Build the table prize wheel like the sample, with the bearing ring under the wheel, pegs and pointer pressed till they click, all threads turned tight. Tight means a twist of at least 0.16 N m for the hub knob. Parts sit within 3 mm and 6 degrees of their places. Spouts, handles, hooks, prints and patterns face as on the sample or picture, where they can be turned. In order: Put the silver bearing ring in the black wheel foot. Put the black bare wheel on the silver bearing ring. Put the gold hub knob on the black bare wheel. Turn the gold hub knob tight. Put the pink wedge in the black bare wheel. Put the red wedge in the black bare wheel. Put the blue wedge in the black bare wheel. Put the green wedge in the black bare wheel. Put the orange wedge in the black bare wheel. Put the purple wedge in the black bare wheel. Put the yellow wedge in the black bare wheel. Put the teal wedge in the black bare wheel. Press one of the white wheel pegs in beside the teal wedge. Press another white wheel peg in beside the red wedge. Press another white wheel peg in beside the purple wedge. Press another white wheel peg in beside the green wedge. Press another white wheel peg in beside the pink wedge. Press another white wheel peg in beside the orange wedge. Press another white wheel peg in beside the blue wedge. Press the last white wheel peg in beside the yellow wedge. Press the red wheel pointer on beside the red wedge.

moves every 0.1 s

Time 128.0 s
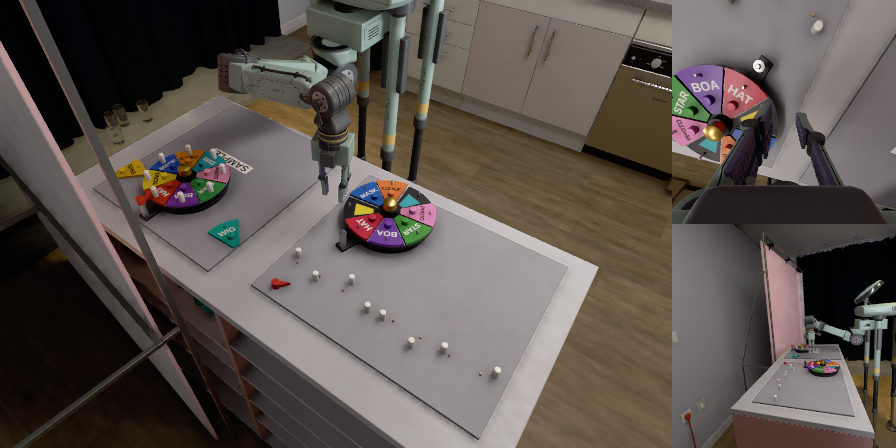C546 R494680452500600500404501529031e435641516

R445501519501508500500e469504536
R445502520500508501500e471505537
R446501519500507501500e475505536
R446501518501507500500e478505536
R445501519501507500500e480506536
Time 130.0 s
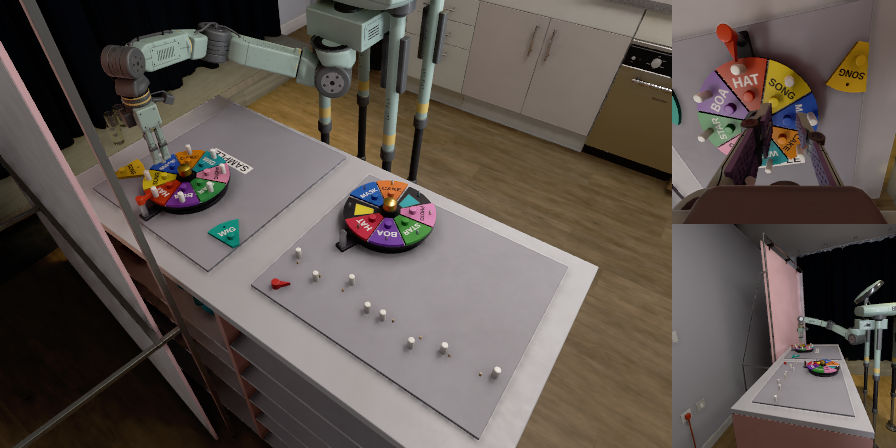C546 R379681490501600500433501575031e409647571

R445502519500508501500e500499492
R446505518501507501500e501499486
R453510515500506501500e499505485
R461517512500505501500e499509488
R472522508500504501500e499509493
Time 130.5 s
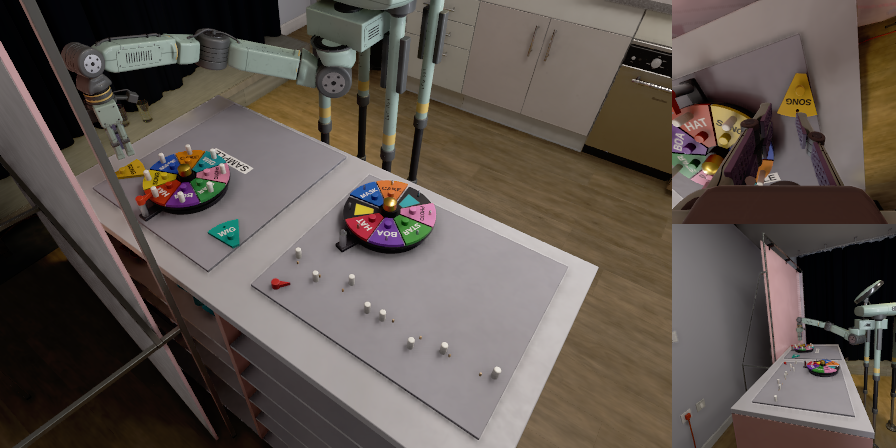C546 R353686499501600500443501582031e409650565

R482524505
R491525502500501501500
R496522500
R499513499
R500505499
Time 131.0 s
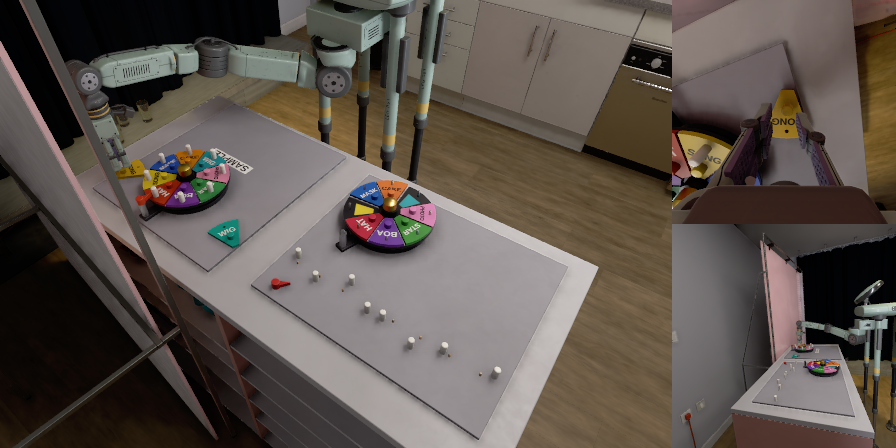C546 R347697501501600500445500584031e408655565

hold
hold
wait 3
R498507502
R496514503500501500500
R497517502
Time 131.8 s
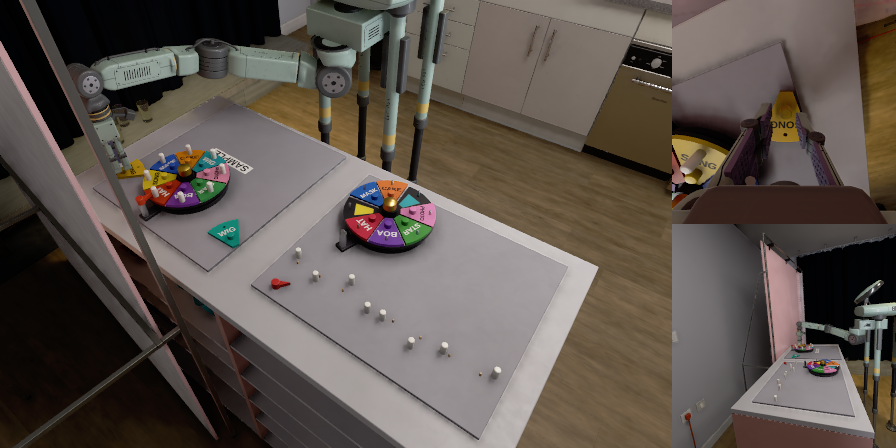C546 R347700501500600500445500584031e407656566

R499515501500500500470
R500508500
hold
R500500500
hold
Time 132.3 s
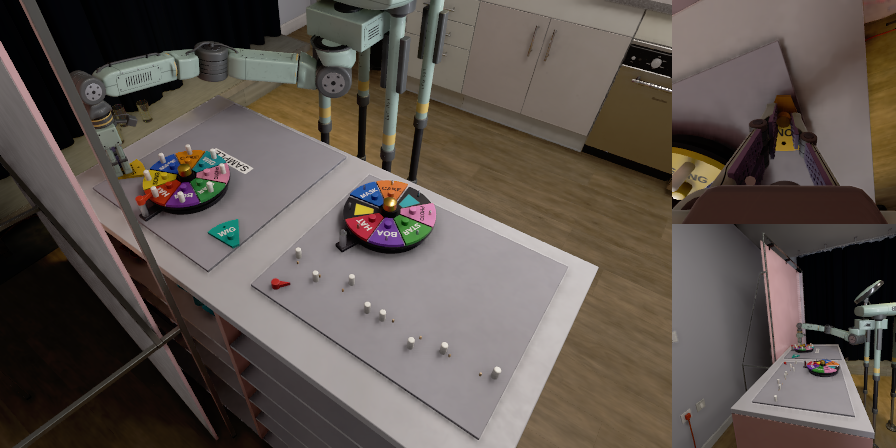C546 R346704501500600500445500584016e407659567

hold
hold
hold
R500498500
R500488500
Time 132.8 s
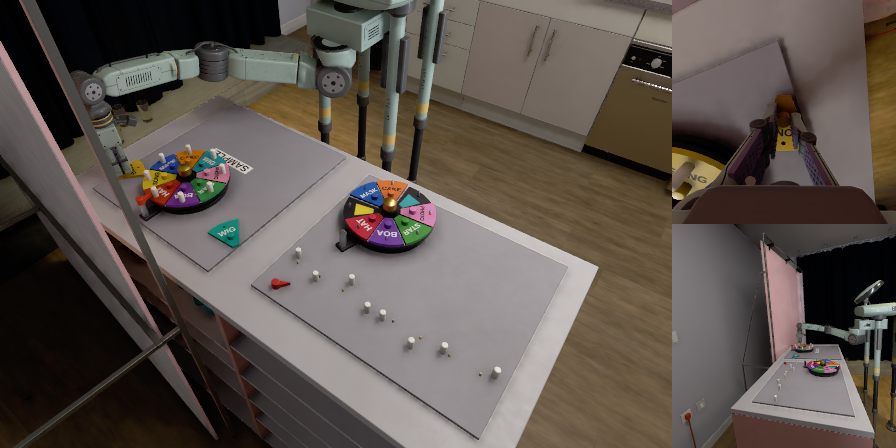C546 R346704501500600500445500584015e407659567

R502475500
R508461498500497501500e504477496
R516454495500493501500
R529458492500488500500
R540469489501484499500
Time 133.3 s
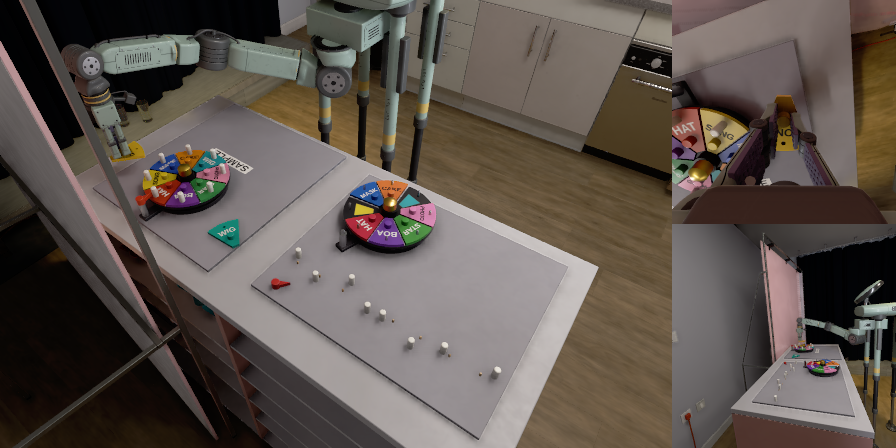C546 R353685500499600499438500578015e409649567

R548483487501481499500e502491515
R552493485500479499500e501495515
R554499485500478499500e500500513
R554501484500478499500e499502507
R554501484500478499500e500500504
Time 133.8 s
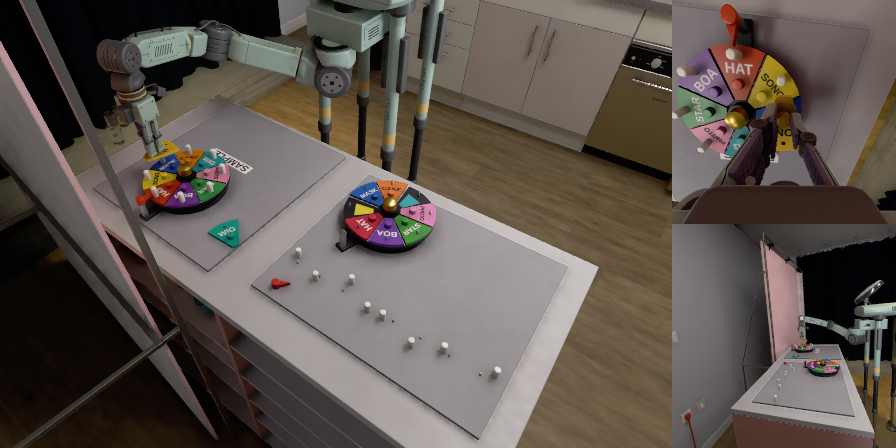C546 R380680492499600500413499550015e409647574

R555501484500477499500e503491502
R556501484500477499500e504489499
R555500485500478498500e502494494
R555501484500478498500e501498489
R555501484500478499500
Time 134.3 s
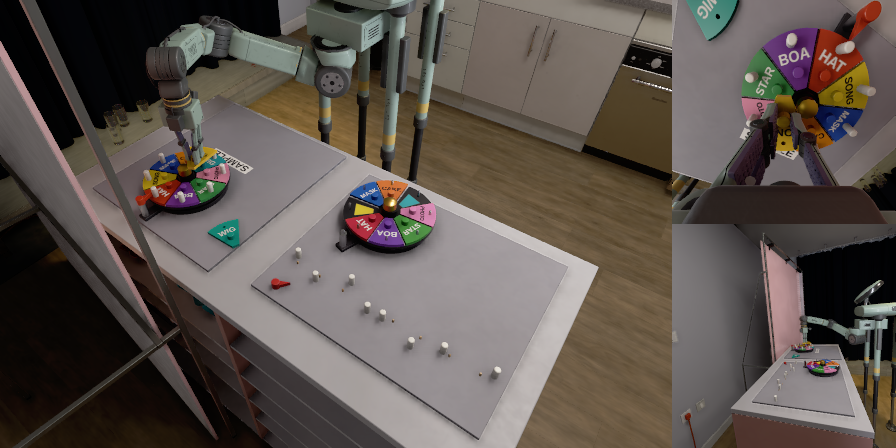C546 R409680485500600500401500511015e411643572

R555501484500477499500
R554500485500478499500e501501479
R554500485500478499500e503498477
R555500484500478500500e504498473
R555501484500477500500e506498470
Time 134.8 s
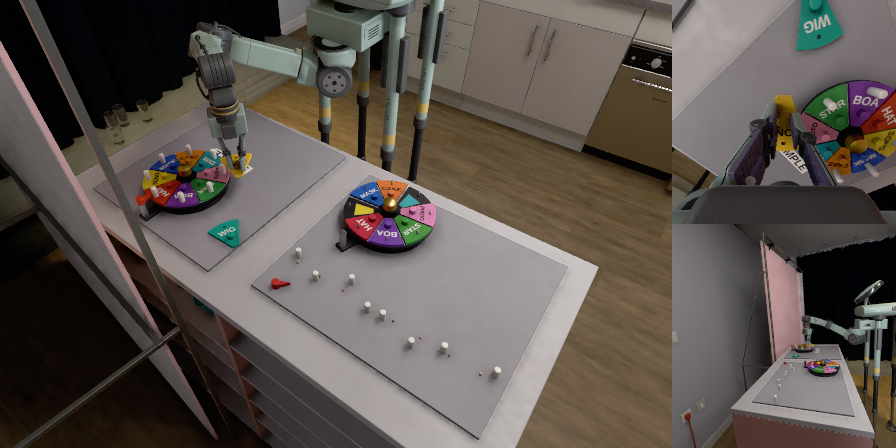C546 R438680477500600500404500471015e412643560

R553500485500478499500e507499468
R554500485500478499500e509500466
R554500485500478499500e512498464
R555501484500478500500
R554500485500478500500
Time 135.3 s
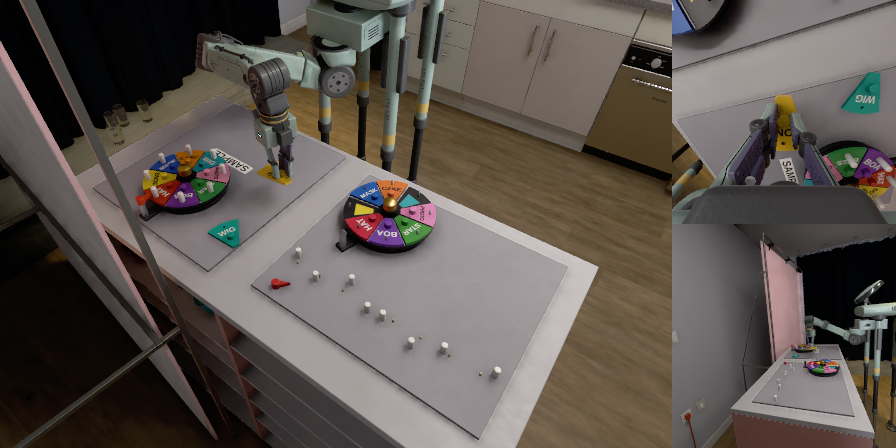C546 R467681469500600500424500435015e418642541

R553500485500478499500e519500462
R554500485499478499500e522499462
R553500485499479500500e525499462
R554500485500478500500e528500461
R553502485500478499500e531500463
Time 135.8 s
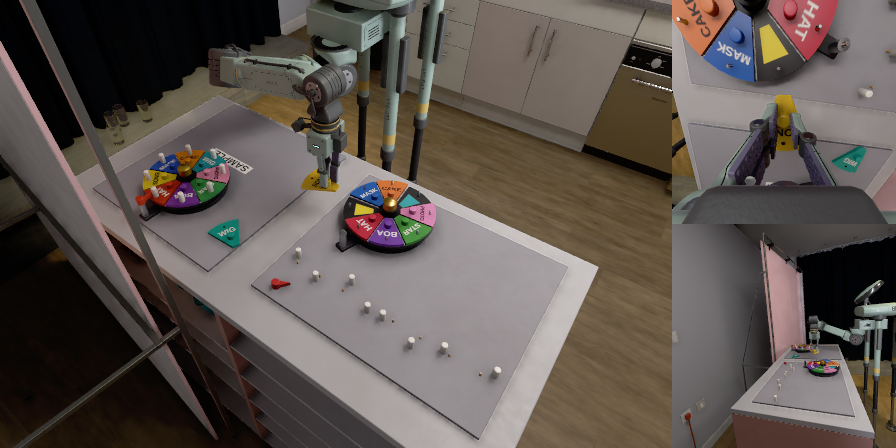C546 R495681462499600500456500410015e431641521

R552504485500479499500
R544507487499482500500
R534511490499486500500
R521515494499491499500
R511516497500495499500
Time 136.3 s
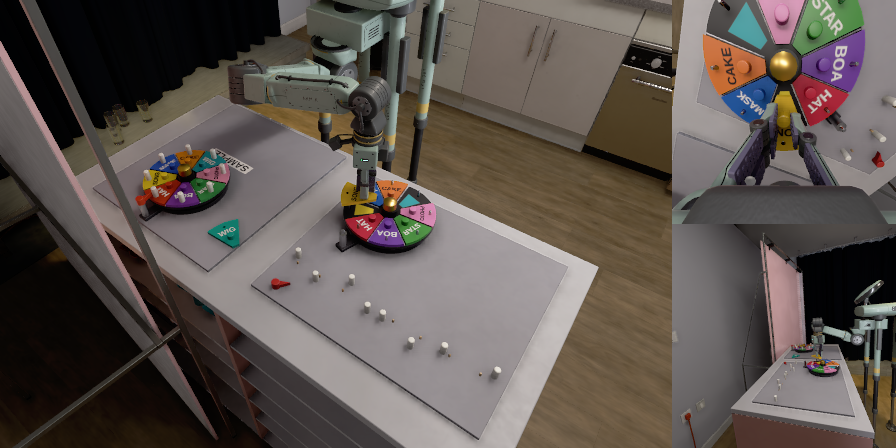C546 R516685456500600500484500401015e444644507

R504511499e501503498
R502505500
hold
hold
hold
hold
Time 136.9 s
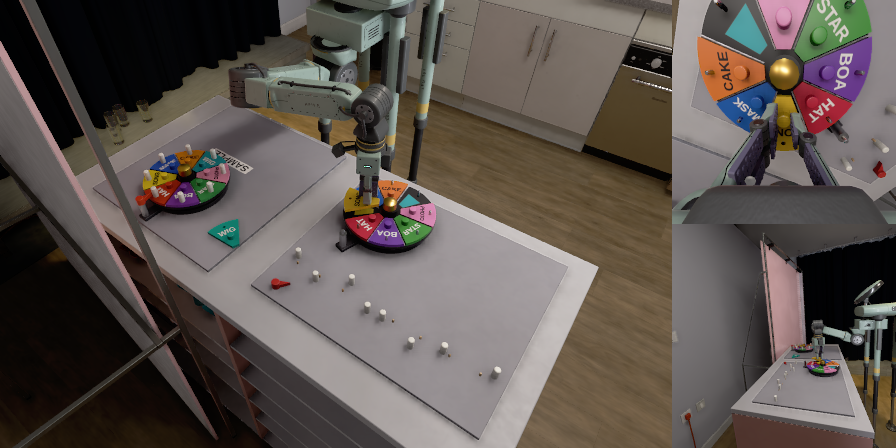C546 R518688456500600500485500401015e445645506

hold
R499502499
R499504499500499500500
R500509499
R500513499
R500514500
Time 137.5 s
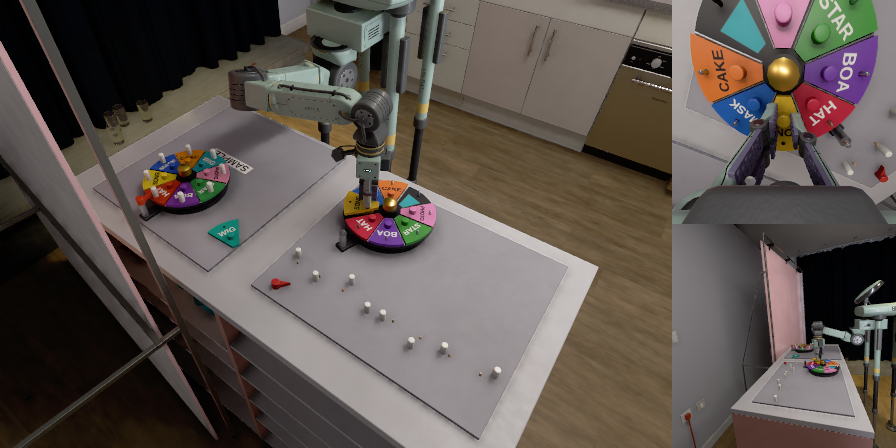C546 R517692455500600500486500401015e444647506

R500512500
R500507500
hold
hold
R500500500500500500510
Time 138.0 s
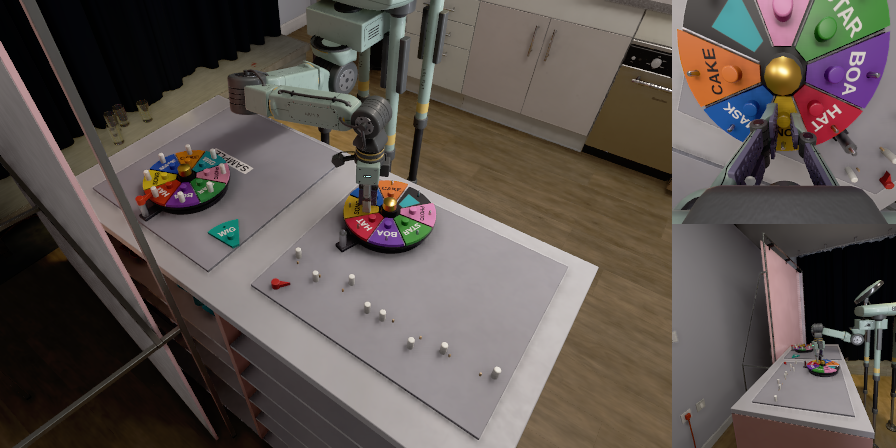C546 R517695455500600500486500401015e444649505

hold
hold
hold
R499498500
R495490499500502500500
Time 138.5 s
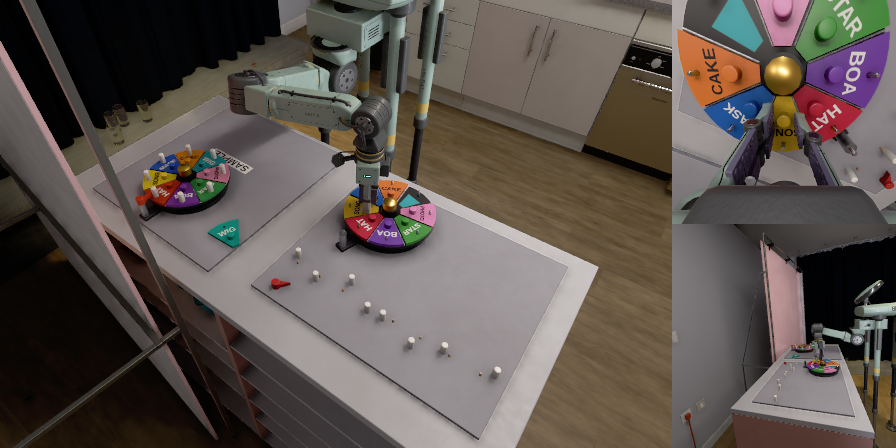C546 R517695455500600500486500401026e444649505

R488481498500504500505
R471481495500508500500e488489514
R455487491500513500500e480492520
R446495489500516500500e477498522
R446501489500516500500e478502521
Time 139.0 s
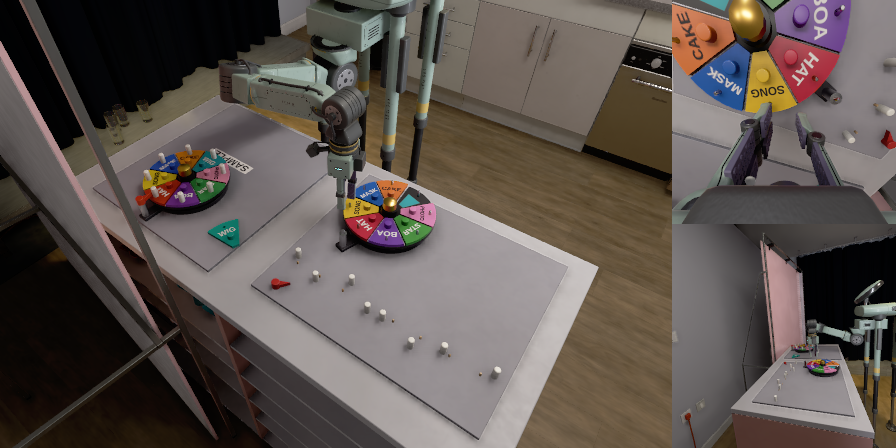C546 R500688452500600500469500405031e436645513

R446504490500516501500e480503520
R445504490500516501500e482503519
R445504490500516500500e484504518
R445504489500517500500e487504515
R444504489500517501500e489503514
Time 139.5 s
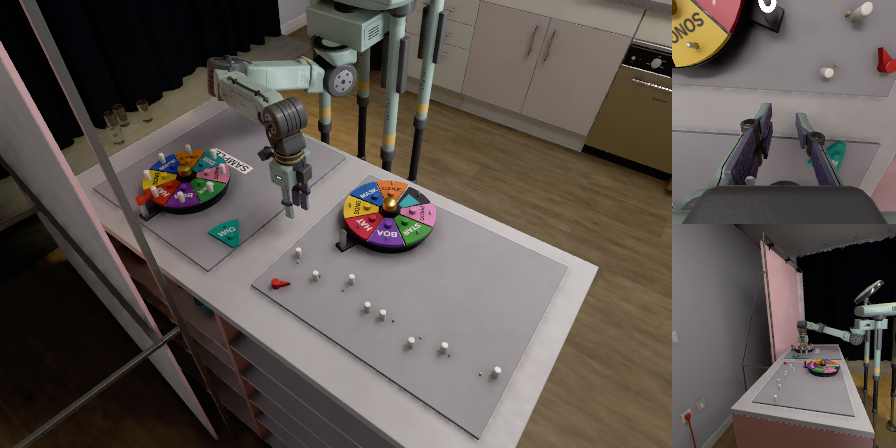C546 R471690446501600500442501419031e427648522

R446504489500516501500e492502510
R444504489499516501500e492503510
R445505489499516500500e494504506
R452506491500514500500e496504505
R460508492500512501500
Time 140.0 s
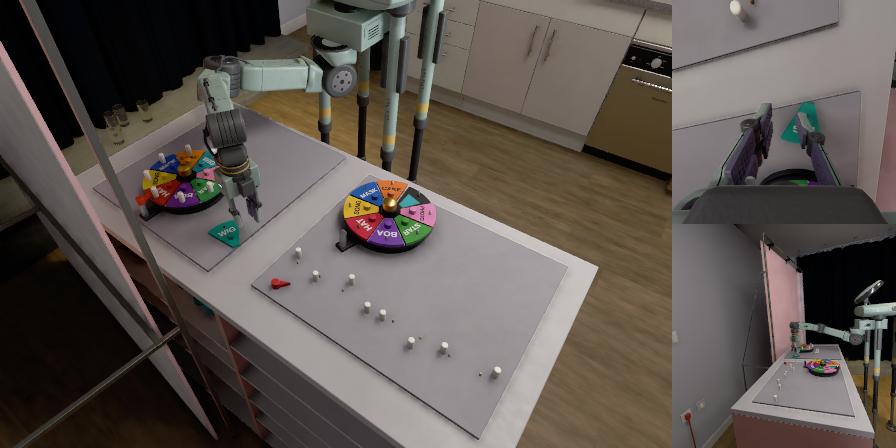C546 R443692440501600500421501438031e423649526

R472511494500509501500
R485513496499505501500
R494509499
R498503500
R500500500500500500500
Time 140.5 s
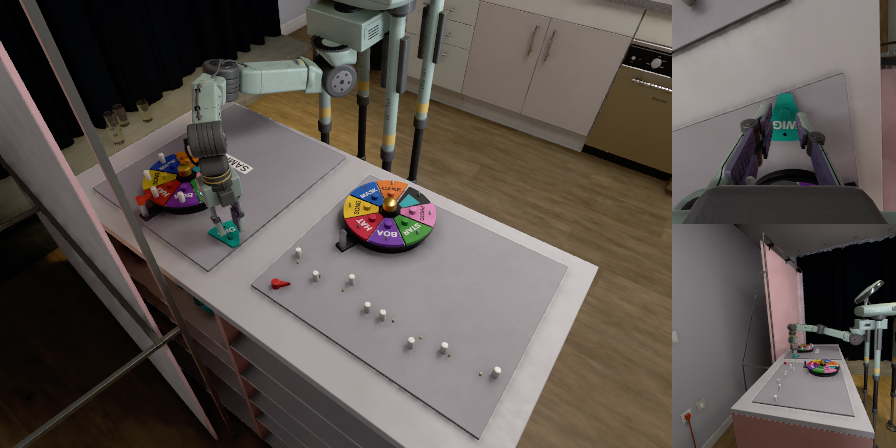C546 R435697438500600500416500445031e422652527

hold
hold
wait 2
R498507501
R497515502
R497519501
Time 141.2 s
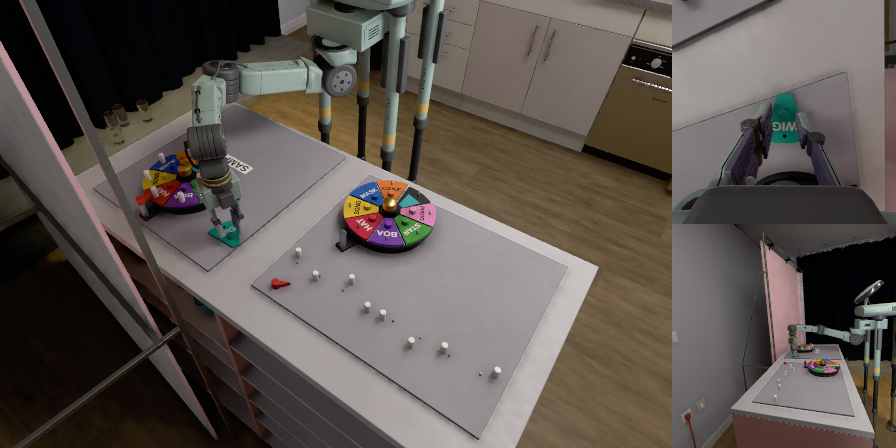C546 R434700439500600500416500445031e422654527

R499515500500500500470
R500508500
R500503501
hold
hold
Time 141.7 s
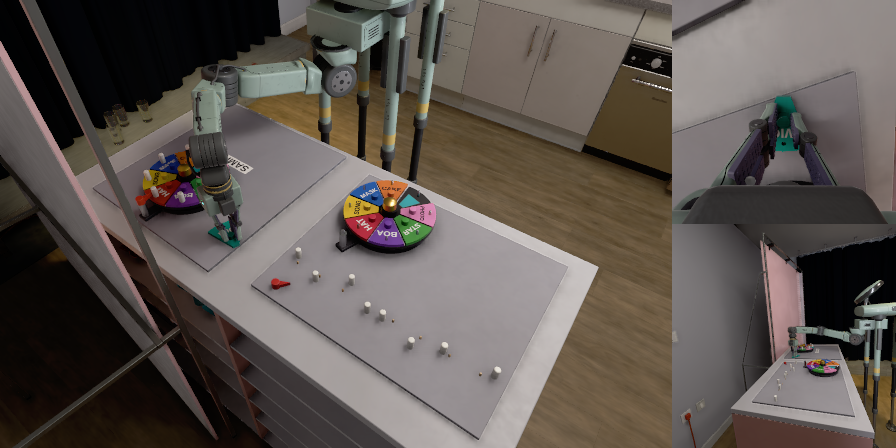C546 R434704439500600500416500445016e421656528

hold
hold
hold
R501498500e501495500
R507491501500503500500
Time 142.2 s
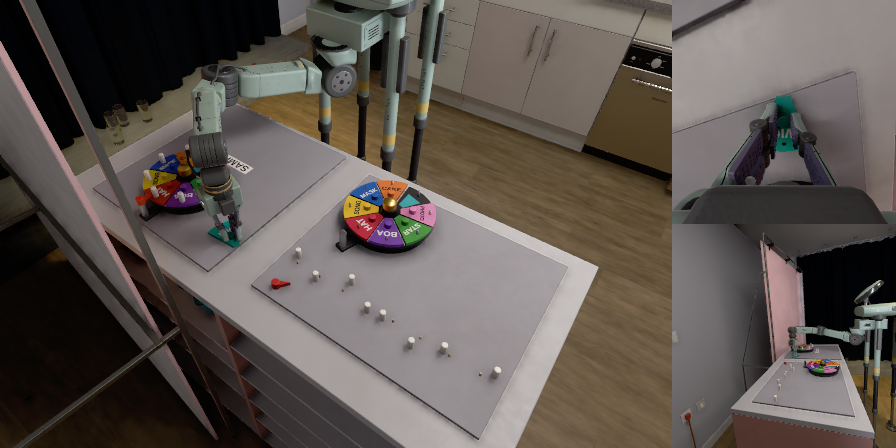C546 R434704439500600500416500445015e421655528

R516483503500507500500
R532480506500513500500
R546481509500518500500e505485499
R553483511501520500500e507483498
R554485511501521499500e509484495
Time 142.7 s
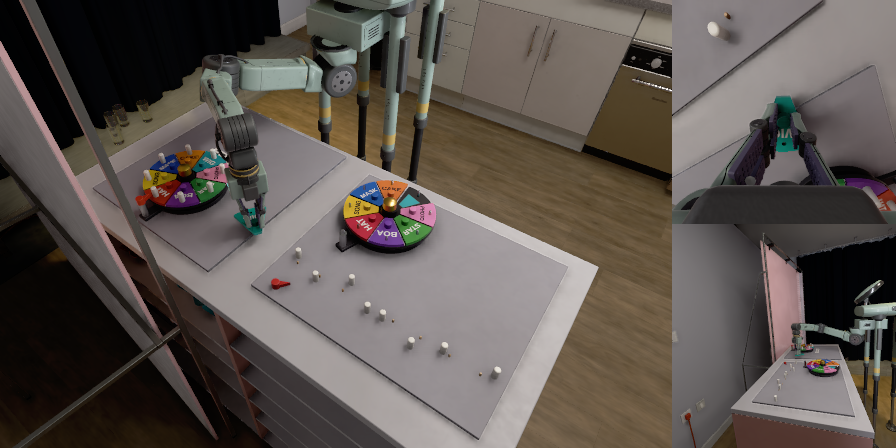C546 R452694443499600500405499468015e423648527

R554487511500521499500e510486493
R556488511500522499500e512485491
R555487511500522499500e515484488
R554487510501522499500e517483488
R555487511501522499500
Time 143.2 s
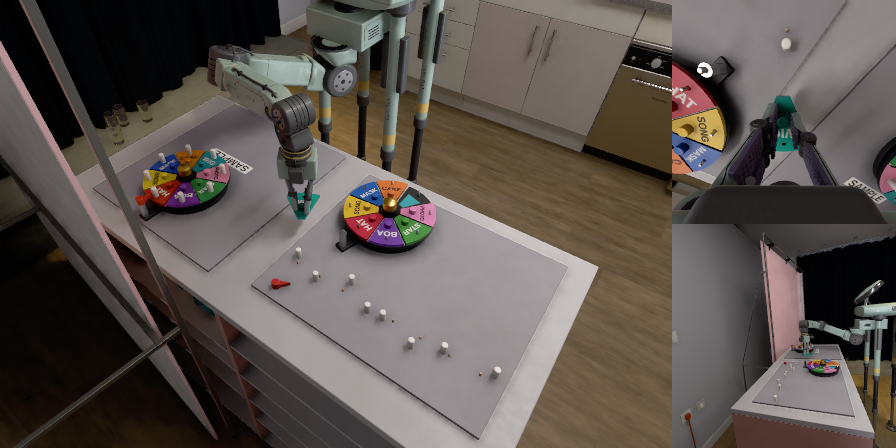C546 R480688449500600500400500507015e430640523

R556487511500522500500e520490483
R555487511500522500500e520496480
R555487511500522499500e523495479
R553488510500522499500e524498478
R554488510500522500500e528496479
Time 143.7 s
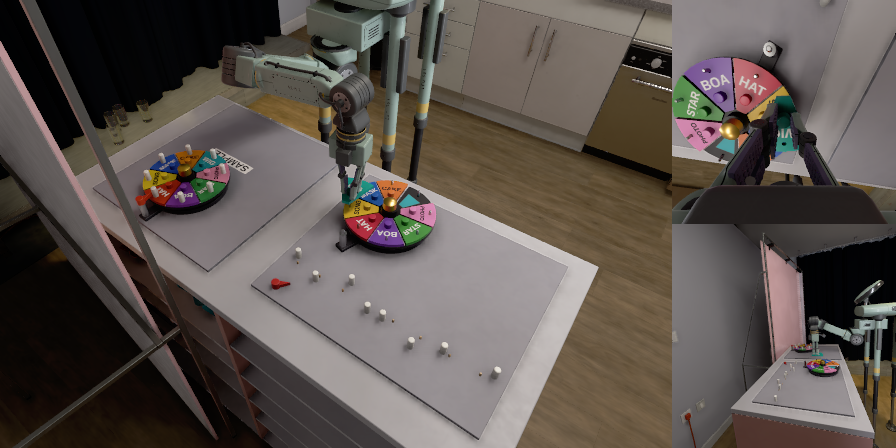C546 R510681455500600500411500545015e442636513

R554488511500522500500e531497478
R554489511500521499500e532498478
R550496510500520499500e531497481
R545505509500518499500e528502482
R533515506500513500500e519513483
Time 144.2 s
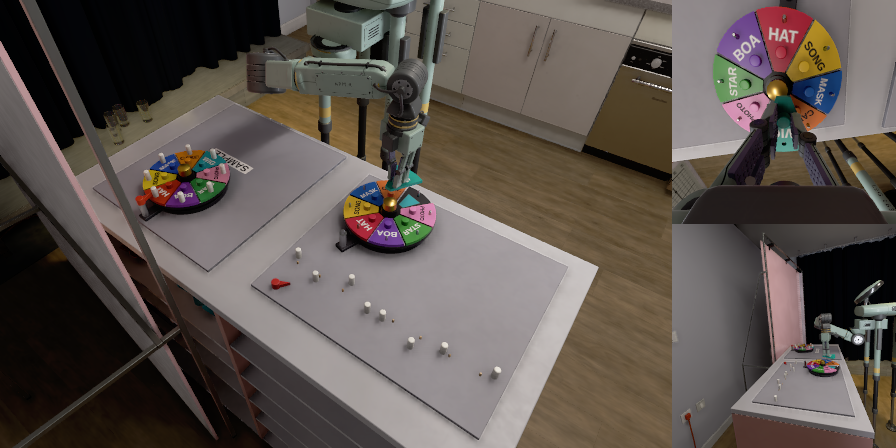C546 R537678461500600500433500575015e458635502

R521521504500508499500e510516487
R511524502500505499500
R504521501
R501513500
hold
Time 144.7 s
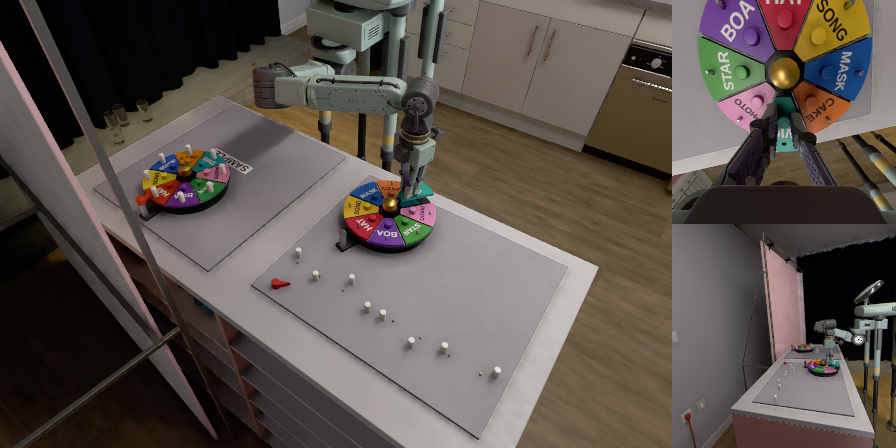C546 R543688462500600500440500580015e461641498

hold
hold
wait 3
R499502500
R498505500500501500500
R498510500
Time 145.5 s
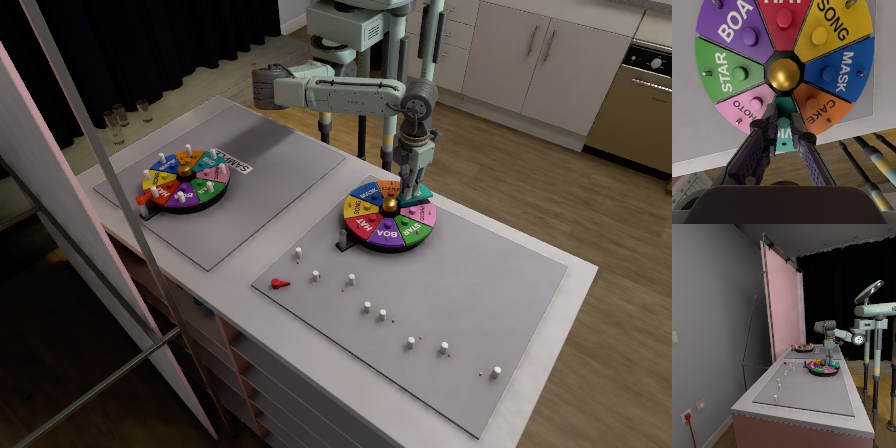C546 R542690462500600500440500580015e460642498

R499513500
R500514500
R500512500
R500507500
hold
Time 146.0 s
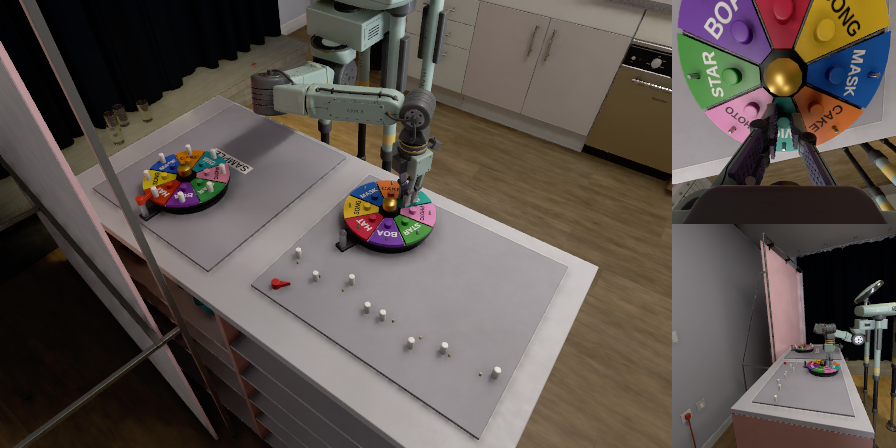C546 R542695462500600500441500580015e459645497

hold
R500500500500500500510
hold
hold
hold
hold
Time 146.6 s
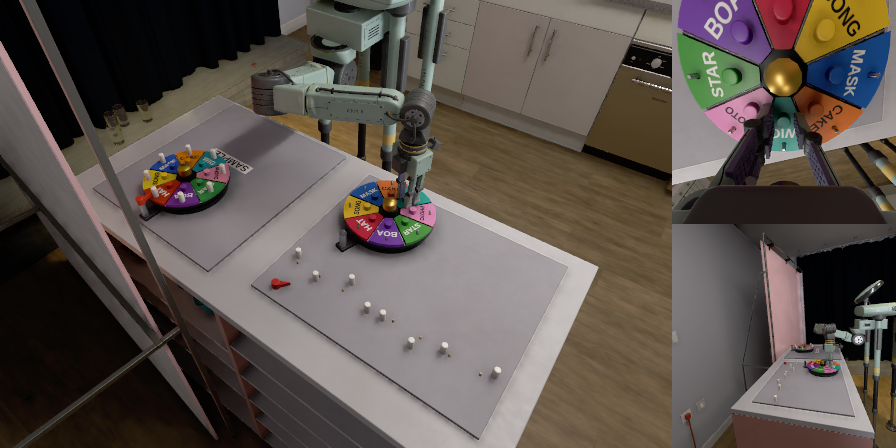C546 R542695462500600500441500580026e459645497

hold
R500497500
R500490500
R500481500
R500474500e505485504
R500474500
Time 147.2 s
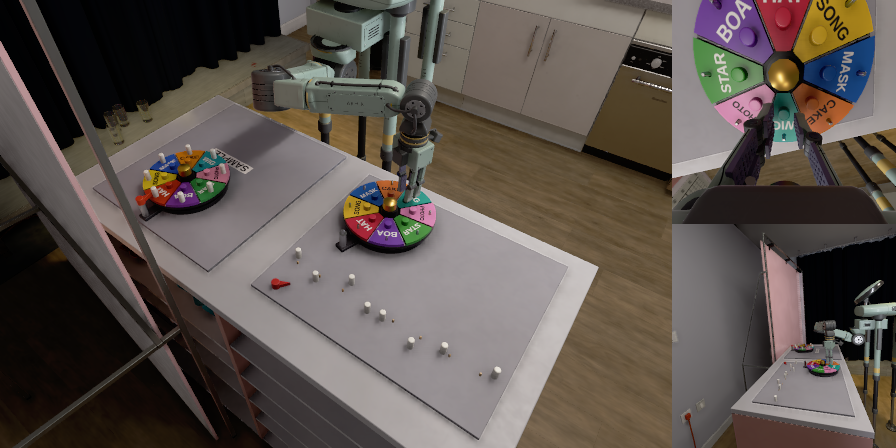C546 R542688462500600500441500580026e460641498

R500480500
R500487500
hold
hold
hold
hold
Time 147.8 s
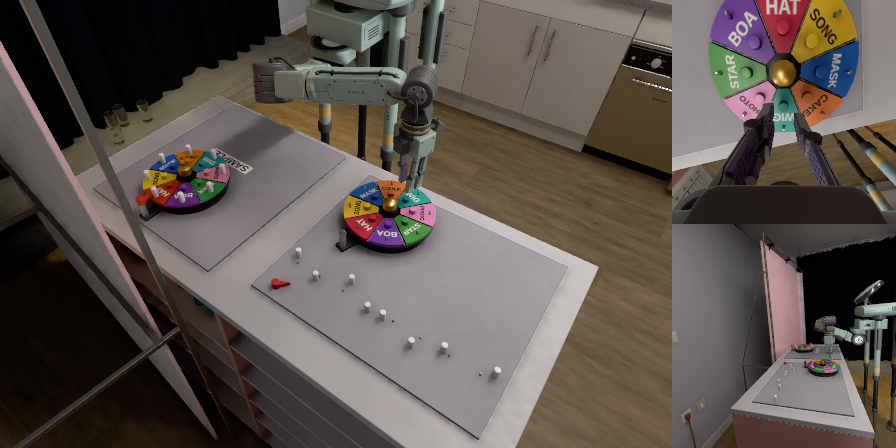C546 R542682462500600500441500580026e461638499

hold
B500502500
B500504500
B500507500
B500510500
B501514500
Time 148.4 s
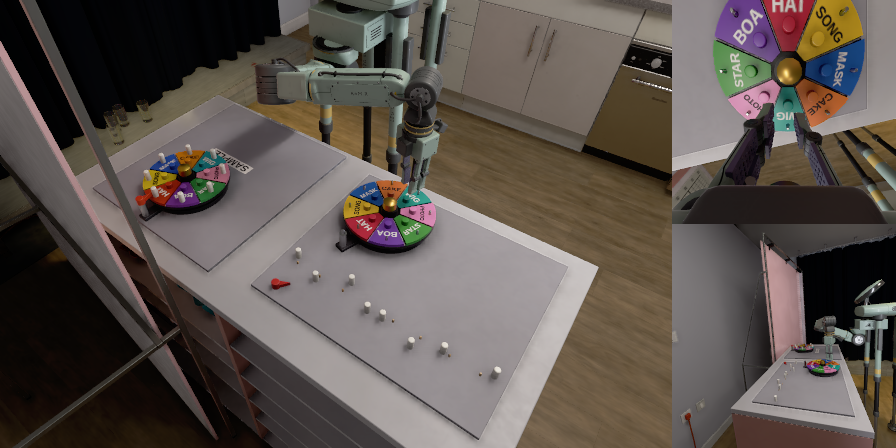C546 R544682460500600500441500580026e463638498

B501517500
B501519500
B500522500
B500525500
B500527500
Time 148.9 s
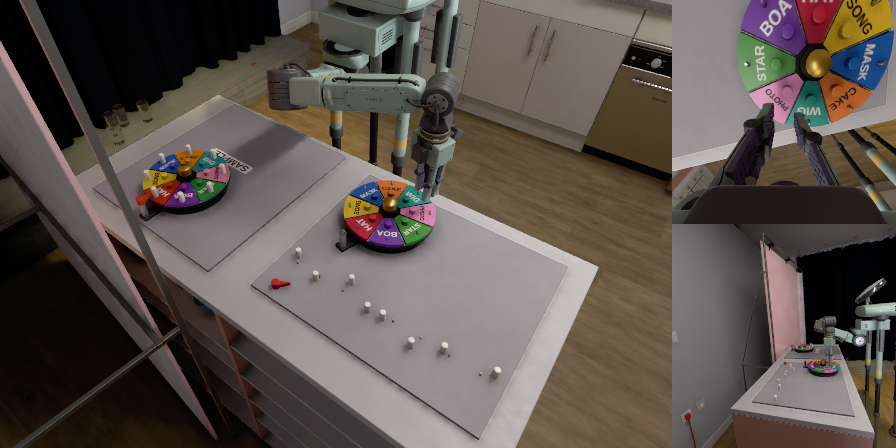C546 R552682454500600500441500580026e472638491

B501530500
B501532500
B501534500
B501536501
B501538501
